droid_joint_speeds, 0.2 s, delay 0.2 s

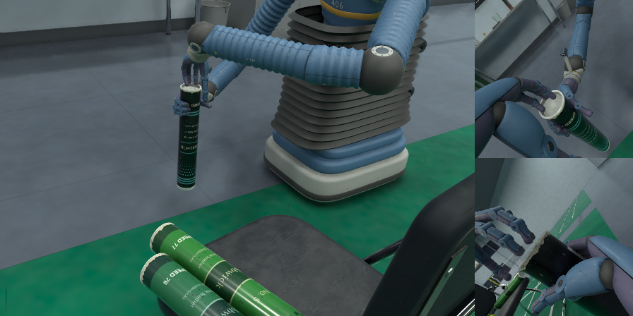R joints 34 32 -39 108 21 3 106, 694 -8 443, 17 97 16, 99 -17 -3, 58, tips 9 8 146, 22 83 141, 6 77 141, -10 81 137. L joints 98 38 -82 102 106 -61 -43, 708 27 510, -10 -5 -99, 17 98 -6, 113, tips 14 12 141, 23 -108 142, 5 -124 141, -11 -98 137. Torso joints 51. Camera 1385 1251 1080, -49 -71 -50, -84 53 7

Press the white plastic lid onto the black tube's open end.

[0.06, 0.00, 0.10, 0.23, 0.04, -0.27, 0.03, 0.63, 0.000, 0.000, 0.000, 0.000, 0.000, 0.000, 0.000, 0.000, 0.000, 0.000, 0.000, 0.000, 0.17, 0.01, 0.08, 0.04, 0.11, -0.12, 0.11, 0.03, 0.000, 0.000, 0.000, 0.000, 0.000, 0.000, 0.000, 0.000, 0.000, 0.000, 0.000, 0.000, -0.006]
